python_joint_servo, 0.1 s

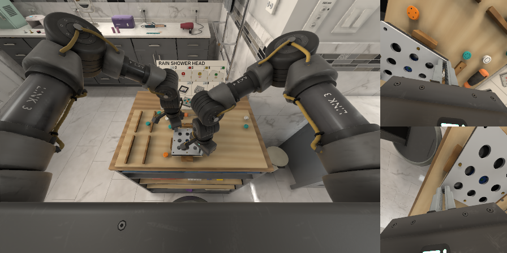R joints 97 2 -116 119 -63 -5 71, 376 -51 89, -1 0 -100, 74 68 0, 8. L joints 103 4 -128 96 -52 9 -69, 507 79 89, 0 0 -100, 94 35 0, 8. Torso joints 820. Base. Head 0 54. Camera 123 0 646, 58 0 -81, 0 -100 0
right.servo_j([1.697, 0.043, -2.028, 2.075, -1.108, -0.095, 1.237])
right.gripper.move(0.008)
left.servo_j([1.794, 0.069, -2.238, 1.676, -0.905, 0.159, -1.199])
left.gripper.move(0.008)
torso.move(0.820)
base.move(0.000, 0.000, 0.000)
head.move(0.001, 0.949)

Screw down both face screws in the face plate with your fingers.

right.servo_j([1.666, 0.055, -2.002, 2.071, -1.142, -0.114, 1.770])
right.gripper.move(0.005)
left.servo_j([1.799, 0.060, -2.259, 1.676, -0.883, 0.161, -1.714])
left.gripper.move(0.005)
torso.move(0.823)
